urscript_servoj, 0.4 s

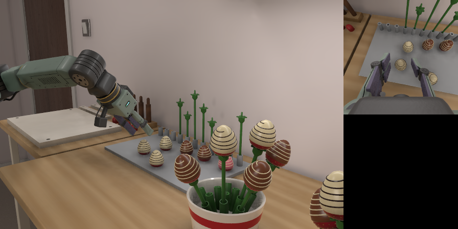R joints -60 96 74 131 117 91 100, 734 -9 93, 66 12 -74, 19 -98 0, 50. Torso joints 612. Base. Camera 241 -784 358, 60 76 -24, 78 -62 -1
servoj([-1.0390, 1.6803, 1.2995, 2.2802, 2.0358, 1.5947, 1.7408])
rq_move(148)
set_torso([0.612])
set_base([0.000, 0.000, 0.0000])

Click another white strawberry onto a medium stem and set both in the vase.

servoj([-1.0452, 1.6323, 1.3993, 2.3100, 2.1354, 1.5624, 1.7078])
set_torso([0.611])
